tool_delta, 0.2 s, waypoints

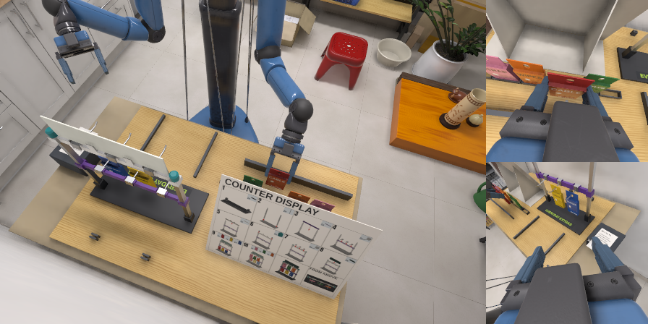R -461 651 660, 38 56 -74, -89 0 -46, 94. L 159 794 384, -27 62 -74, -94 0 34, 65. Base. Camera 1763, 5 88 48, 100 -5 0

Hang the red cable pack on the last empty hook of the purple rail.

R500500500501501499500 L512575485500502500498 B500501500
